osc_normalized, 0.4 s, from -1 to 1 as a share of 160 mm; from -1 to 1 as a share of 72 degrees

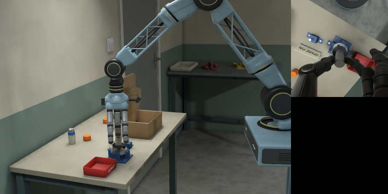R 722 9 126, 0 0 -100, -20 98 0, 21, tips 0 -23 175, 30 95 176, 0 21 177, -30 95 176. Camera 410 1444 641, 13 -96 -24, -99 -12 -3

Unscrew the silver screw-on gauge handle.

[0.000, 0.000, 0.000, -0.001, 0.000, 0.573, 0.93, 0.000, -0.007, 0.003, 0.000, 0.000, 0.000, 0.000, 0.000, 0.000, 0.000, 0.000, 0.000]
